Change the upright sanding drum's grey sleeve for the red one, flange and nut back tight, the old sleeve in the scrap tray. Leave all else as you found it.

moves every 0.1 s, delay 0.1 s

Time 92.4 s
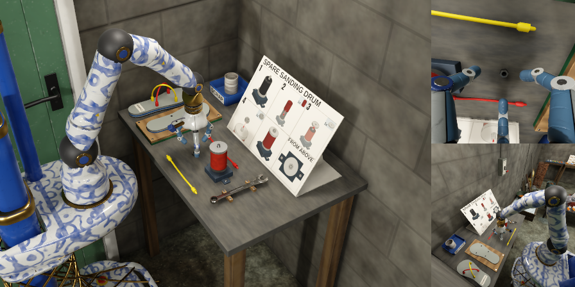C540 R481804612501600500483500599064t500452647i532518639m469518638e432687575

Rt500512488i491495497m508495498
R499499500500500500500t500512489i494497499m505497499
Rt500510494
R500500500t500507498
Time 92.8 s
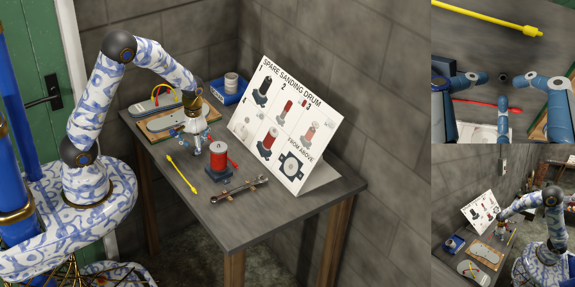C540 R480807612500600500476500597038t500467635i521512633m479512633e434687576

Rt500505499
Rt500500501i499499500
Rt500495501i496498498m504498498
R500503500t500503499i499499499m501499499
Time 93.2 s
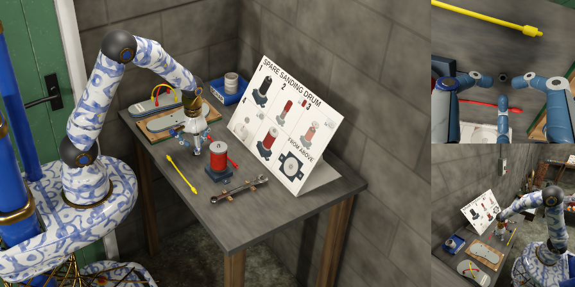C540 R480807612500600500476500597032t500474633i520512633m480512633e434687576

R500510499t500507497i497498498m503498498
R499515499t500503499i501500501m499501501
R499515499t500502500i498499500m502499500
R499513499i501501501m499501501
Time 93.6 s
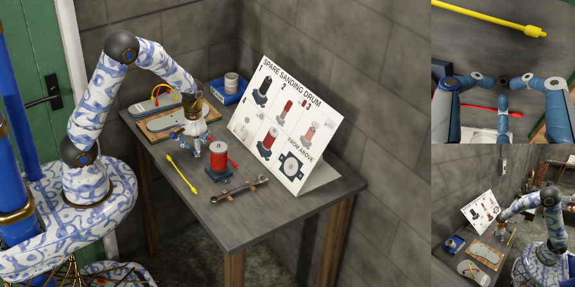C540 R480810612500600500476500597026t500477632i518510631m482510631e436689577

R500512500i501501501
R500509500500499500500t500504500i497498501m503498501
Rt500505501
hold
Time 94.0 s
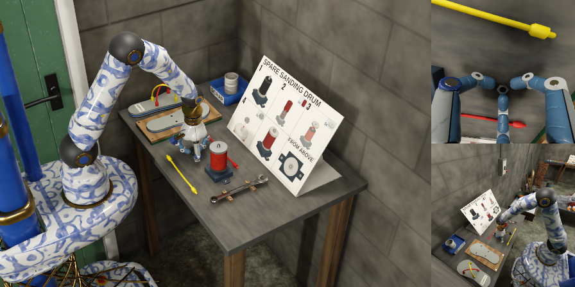C540 R480815612500600500475500597026t500478632i518510632m482510632e439691578

Rt500504500i496498500m504498500
Rt500504500i496498500m504498500
Ri496498500m504498500
Rt500499500i499500500m501500500
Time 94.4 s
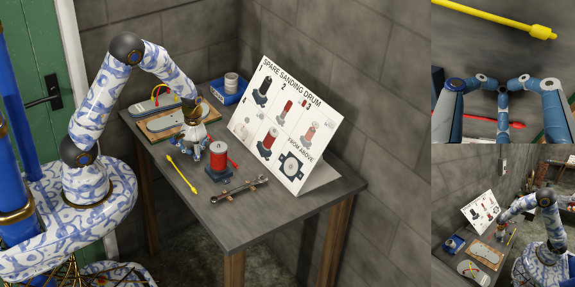C540 R480815611500600500475500597015t500484632i513508632m487508632e439691578

Rt500501498i497498497m503498497
Rt500503497i494497495m506497495
R500497500t500505497m507496495
R500488500500499500500t500504498i494497497m506497497
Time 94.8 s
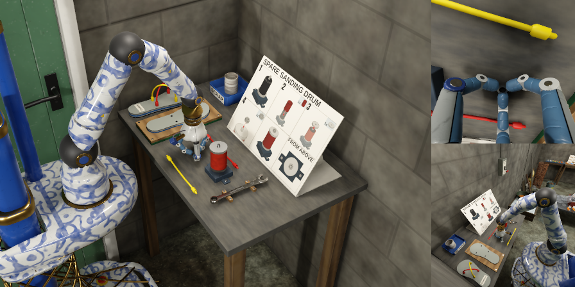C540 R480815611500600500475500597013t500484631i512507631m488507631e439691578

R500477500500496500500
R500466500500492500500
R501456499500487500500
R503448497500484500500
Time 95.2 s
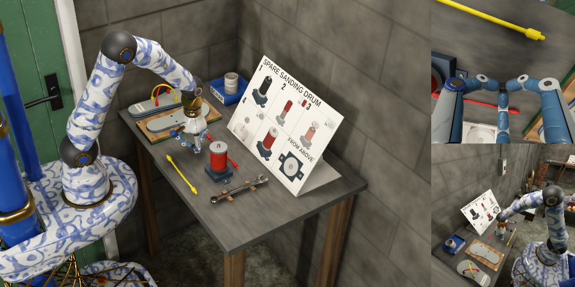C540 R480804611500600500467500594013t500485631i512507632m488507632e434687575

R508448491500482500500
R516454481500480501500
R525464471499480501500
R532475463499481500500
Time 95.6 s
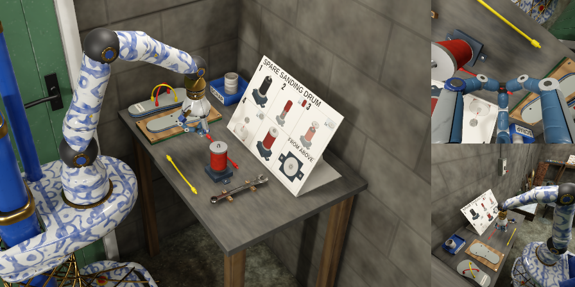C540 R485784606500600501443500582013t500485631i512507632m488507632e425682568

R535485460499482500500
R533492462499484500500
R526500470500486500500
R515508483500490500500
